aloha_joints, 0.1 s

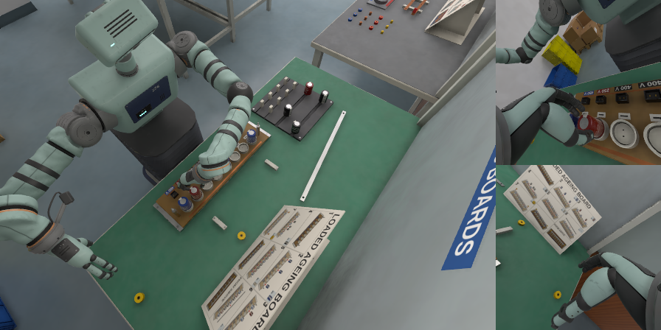R joints 36 86 20 109 119 -115 64, 501 -422 231, 0 0 -100, 100 0 0, 81, tips 13 -10 103, 18 89 104, 3 90 105. L joints 103 18 -62 67 146 -100 -35, 480 -125 97, 0 0 -100, 71 71 0, 33, tips 11 -16 104, 21 -60 105, 5 -62 105. Torso joints 120. Base. Camera 835 -226 832, -32 34 -89, 77 64 -3
[1.804, 0.321, -1.081, 1.166, 2.549, -1.750, -0.614, 0.41, 0.011, -0.016, 0.104, 0.021, -0.060, 0.105, 0.005, -0.062, 0.105, 0.630, 1.506, 0.358, 1.901, 2.083, -2.012, 1.114, 1.00, 0.013, -0.010, 0.103, 0.018, 0.089, 0.104, 0.003, 0.090, 0.105, 0.120, 0.000, 0.000, 0.000]

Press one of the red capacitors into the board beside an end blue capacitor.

[1.769, 0.507, -1.054, 1.362, 2.575, -1.743, -0.531, 0.56, 0.012, -0.010, 0.104, 0.021, -0.067, 0.105, 0.005, -0.068, 0.105, 0.632, 1.507, 0.353, 1.901, 2.081, -2.011, 1.115, 1.00, 0.013, -0.010, 0.103, 0.018, 0.089, 0.104, 0.003, 0.090, 0.105, 0.120, 0.000, 0.000, 0.000]
